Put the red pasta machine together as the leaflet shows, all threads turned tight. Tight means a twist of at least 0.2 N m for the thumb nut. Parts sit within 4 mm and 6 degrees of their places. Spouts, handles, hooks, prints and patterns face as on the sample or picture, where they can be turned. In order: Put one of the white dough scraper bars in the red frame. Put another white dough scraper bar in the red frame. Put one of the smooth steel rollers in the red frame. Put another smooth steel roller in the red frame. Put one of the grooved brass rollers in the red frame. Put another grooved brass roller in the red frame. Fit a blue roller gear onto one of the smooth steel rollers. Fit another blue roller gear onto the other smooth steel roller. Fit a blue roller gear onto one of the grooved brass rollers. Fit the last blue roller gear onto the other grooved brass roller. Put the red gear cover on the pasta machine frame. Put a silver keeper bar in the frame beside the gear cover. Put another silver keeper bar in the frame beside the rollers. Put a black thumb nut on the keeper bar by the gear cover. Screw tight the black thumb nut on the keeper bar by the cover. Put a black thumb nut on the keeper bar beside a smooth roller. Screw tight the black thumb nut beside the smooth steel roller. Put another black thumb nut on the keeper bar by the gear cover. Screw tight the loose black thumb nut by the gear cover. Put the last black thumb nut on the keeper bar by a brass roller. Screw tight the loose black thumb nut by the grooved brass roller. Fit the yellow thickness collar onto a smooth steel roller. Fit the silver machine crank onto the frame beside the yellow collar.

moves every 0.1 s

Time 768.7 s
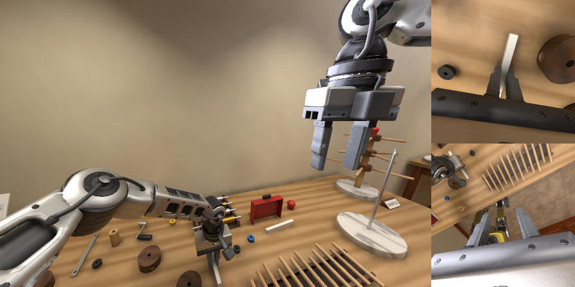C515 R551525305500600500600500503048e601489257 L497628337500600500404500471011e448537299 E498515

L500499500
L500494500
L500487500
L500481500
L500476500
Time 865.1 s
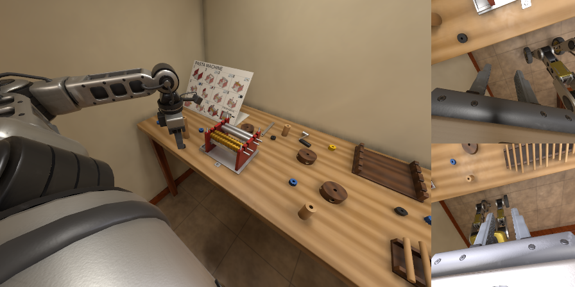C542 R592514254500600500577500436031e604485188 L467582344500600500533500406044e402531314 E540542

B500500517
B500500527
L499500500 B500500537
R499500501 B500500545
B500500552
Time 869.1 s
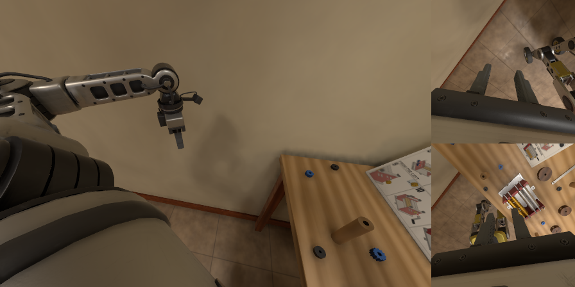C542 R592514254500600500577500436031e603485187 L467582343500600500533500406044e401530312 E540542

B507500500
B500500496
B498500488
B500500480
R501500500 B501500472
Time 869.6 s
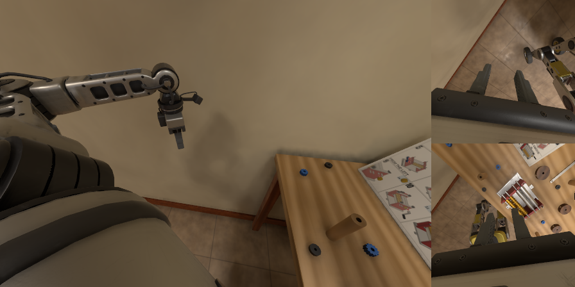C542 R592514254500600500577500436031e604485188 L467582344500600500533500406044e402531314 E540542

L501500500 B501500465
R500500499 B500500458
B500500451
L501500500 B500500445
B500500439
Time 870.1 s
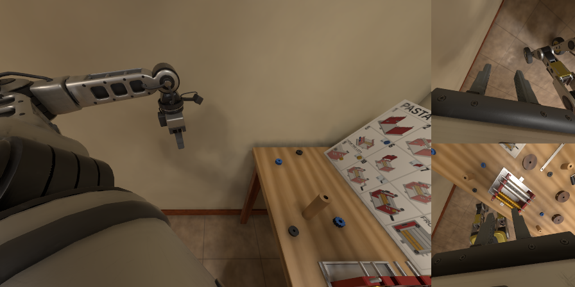C542 R592514254500600500577500436031e605485190 L468582344500600500533500405044e400530312 E540542

R500500499 B500500434
B500500429
B500500425
L500500500500501500500 B500500422
B500500419
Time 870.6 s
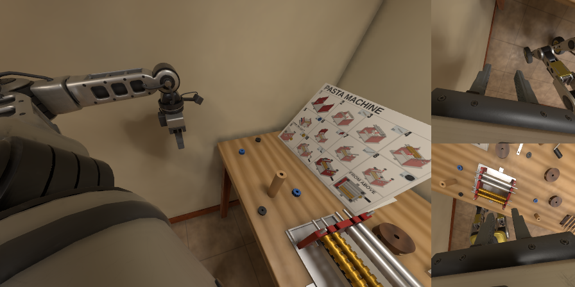C542 R592514254500600500577500436031e604485188 L468582344500600500532500405044e402530314 E540542

B500500417
B500500416
B500500416
B500500417
B500500418
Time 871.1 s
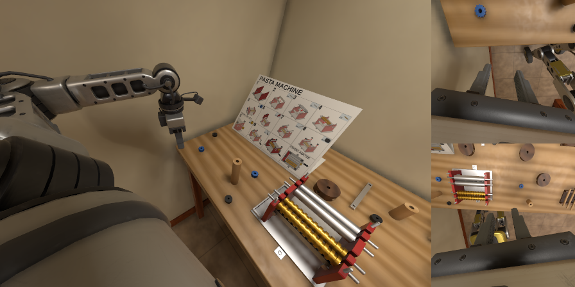C542 R592514254500600500577500436031e605485191 L468582344500600500532500405044e399530311 E540542

B500500420
B500500422
B500500426
B500500430
R500500500 B500500435
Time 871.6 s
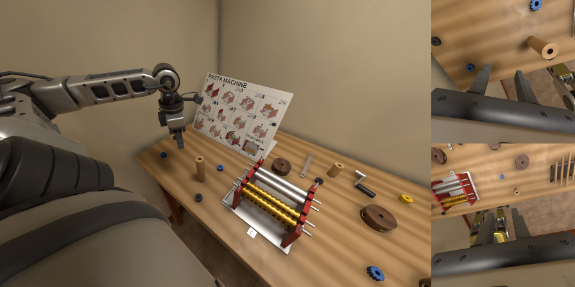C542 R592514254500600500577500436031e604485188 L468582344500600500532500405044e402530314 E540542

B500500440
B500500446
B500500452
B500500459
B500500466
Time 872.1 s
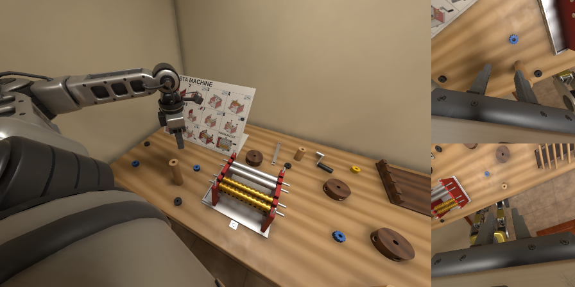C542 R592514254500600500577500436031e604486189 L468582344500600500532500405044e401530313 E540542

R500500501 L499500500 B500500474
L499500500500499500500 B500500482
B500500490
R499500501 L499500500
hold
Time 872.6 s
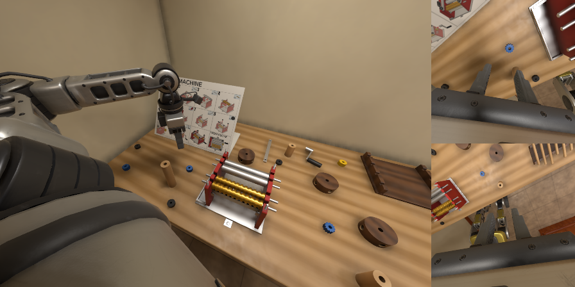C542 R592514254500600500577500436031e604485188 L467582344500600500533500406044e402530314 E540542

hold
hold
hold
L504502497
L508506494
L510518493
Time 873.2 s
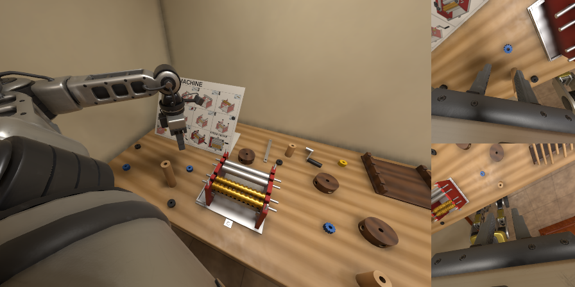C542 R592514254500600500577500436031e604485188 L469583342500600500533500406044e403530314 E540542

L509532494
L507541496
L506542497
L503534498
L501523499
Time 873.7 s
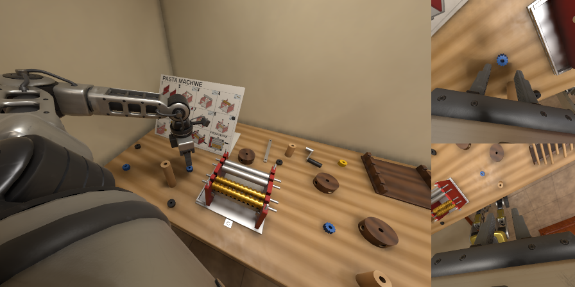C542 R592514254500600500577500436031e604485188 L473603340499600499533500405044e406529319 E540542

L500511500
hold
hold
hold
L500506501500501500500
L500513502
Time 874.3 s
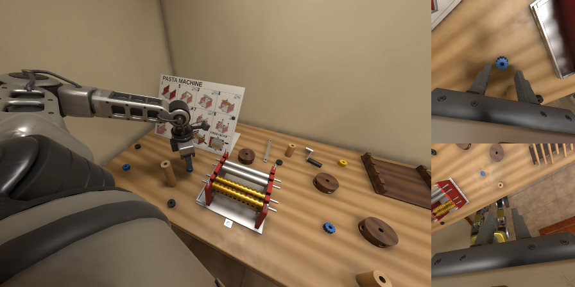C542 R592514254500600500577500436031e604485188 L473606340500600500533500405044e407529319 E540542

L500519502
L500520501
L500518500501500500500
L500514500
L500507500
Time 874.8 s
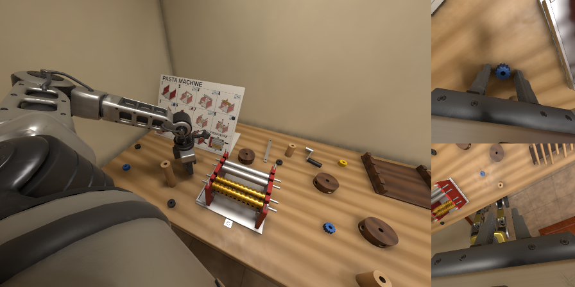C542 R592514254500600500577500436031e604485188 L473615341500600500532500405044e410530322 E540542

L500502500
hold
L500500500500500500460
L500500500500500500460
L500500500500500500461
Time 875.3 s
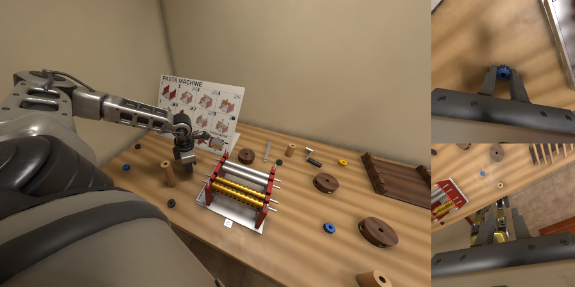C542 R592514254500600500577500436031e604485188 L473616341500600501532501405024e411530322 E540542

hold
L500497500
L500491500
L500484500
L500479500
L500474500
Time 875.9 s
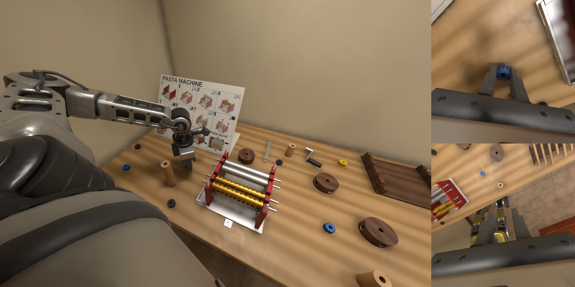C542 R592514254500600500577500436031e604485188 L473610341500600501532501405024e408529320 E540542

L500471500
L500473500
L500481500
L500489500
hold
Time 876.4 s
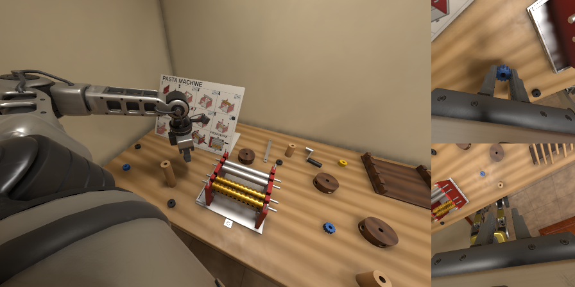C542 R592514254500600500577500436031e604485188 L473599341500600501532501405024e406529318 E540542

hold
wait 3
L500501500
hold
hold
hold
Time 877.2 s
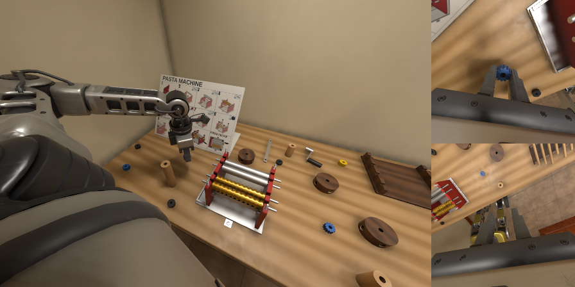C542 R592514254500600500577500436031e604485188 L473599341500600501532501405024e406529318 E540542

L501500499494499498500
L503500497487497497500
L504500496479495496500
L505499495473494494500
L507498495471493492500
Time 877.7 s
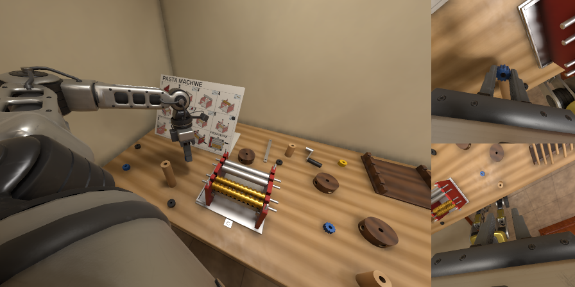C542 R592514254500600500577500436031e604485188 L474599339507596472537471412024e409528321 E540542

L508497495472492491500
L509496495473491489500
L509495496474489486500
L510495498475487485500
L510495499477486484500
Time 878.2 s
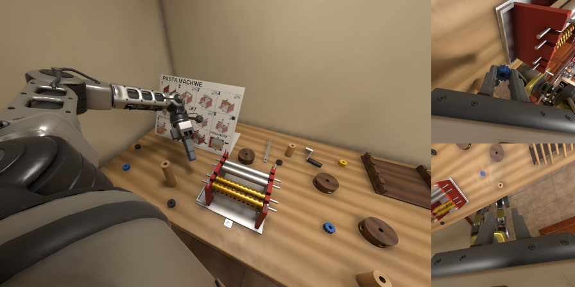C542 R592514254500600500577500436031e604485188 L479596337535567434538426445024e415530325 E540542

L511494500479484483500
L510494501481482482500
L510494502483481481500
L510494504485480481500
L510494505488478481500
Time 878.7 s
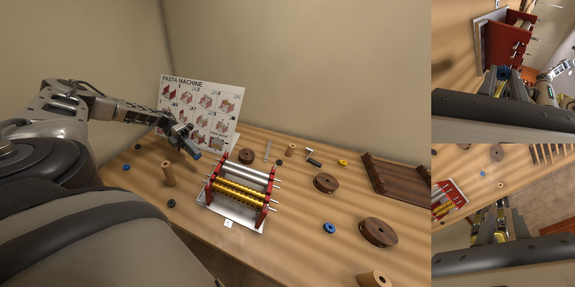C542 R592514254500600500577500436031e604485188 L484594338569529434522404481024e415535325 E540542

L512495504490477482500
L518498499492481487500
L525501494495488491500
L525503492497494495500
L519503492
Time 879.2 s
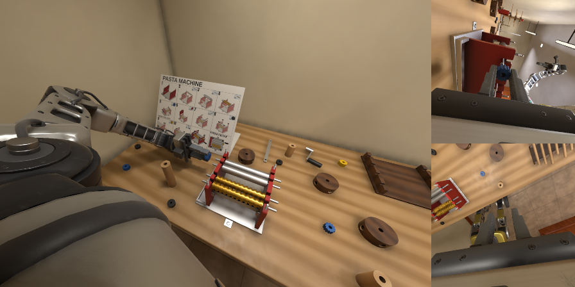C542 R592514254500600500577500436031e604485188 L494593337591500458500400500024e414539324 E540542

L510502495
hold
hold
hold
L501500500
L504500500
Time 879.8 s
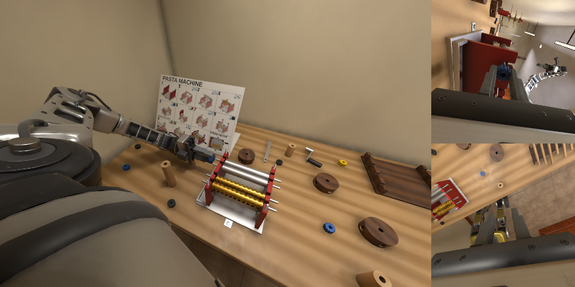C542 R592514254500600500577500436031e604485188 L497594336591500458500400500024e415539325 E540542

L506500499
L505500498
L505500498
L505500498
L505500498
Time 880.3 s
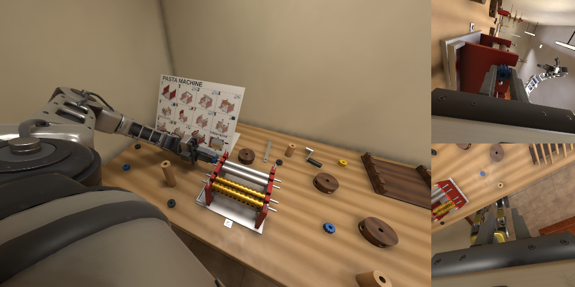C542 R592514254500600500577500436031e604485188 L500594335591500458500400500024e416540325 E540542

L504500497
L505500497e504497503
L505500498e504498503
L505500498
L505500497
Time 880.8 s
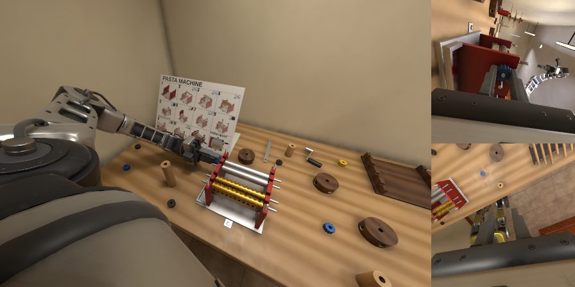C542 R592514254500600500577500436031e604485188 L503594333591500458500400500024e417539326 E540542

L504500498
L502500499
hold
hold
L500500500501500500513
hold
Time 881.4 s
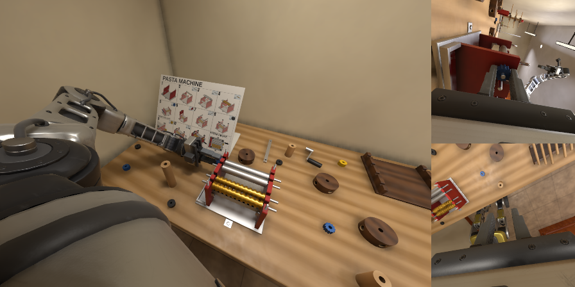C542 R592514254500600500577500436031e604485188 L504594333591500458500400500033e417539326 E540542

L500500500500500500500
hold
hold
L496500502
L488500506
L481498509
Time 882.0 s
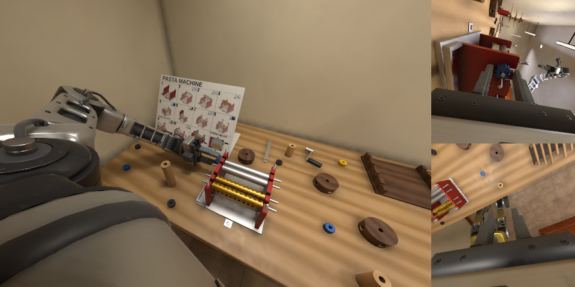C542 R592514254500600500577500436031e604485188 L501594334591500458500400500037e416539326 E540542

L478496510
L481489512502500500500
L488480513505500500500
L497467515510500500500
L506457517515500501500
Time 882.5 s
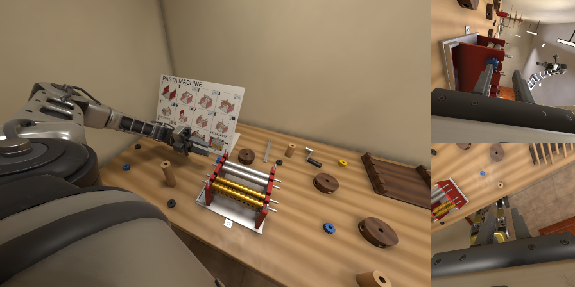C542 R592514254500600500577500436031e604485188 L493588340591502458500400495037e410535322 E540542

L513456516518500502500
L517463511518501502500
L523475501517502502500
L529487491516502503500
L533496485519504504500
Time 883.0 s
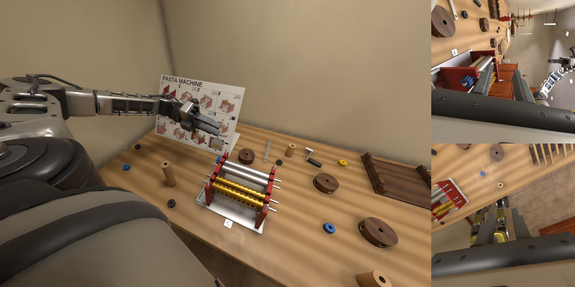C542 R592514254500600500577500436031e604485188 L504569343589521460504408460037e407531319 E540542

L535502482524506506500
L538505479528508507500
L540506477528509507500
Re500501500 L543506475527511508500e528491521
L544507475526512508500e537484524
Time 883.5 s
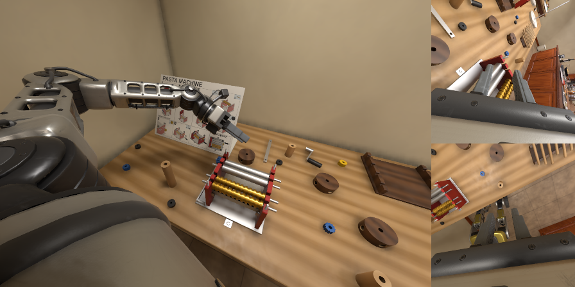C542 R592514254500600500577500436031e604485188 L525571332578550464504438422037e416529326 E540542

L544507475526514509500e545480525
L543507475525515509500
L543507475524517509500
L542507475523518510500
L540509474522519511500
